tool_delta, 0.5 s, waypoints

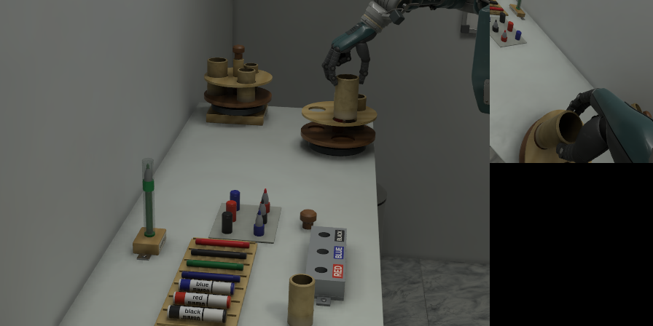R 259 526 1933, 1 100 2, -99 1 -13, 50, tips 15 13 124, 24 78 125, 7 77 125, -10 43 56, -22 42 51. Base. Camera 723, 1 36 93, 100 -2 0

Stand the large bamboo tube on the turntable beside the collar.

R500500513500500500485t501525495i499488498m500487497r500499500l501499501
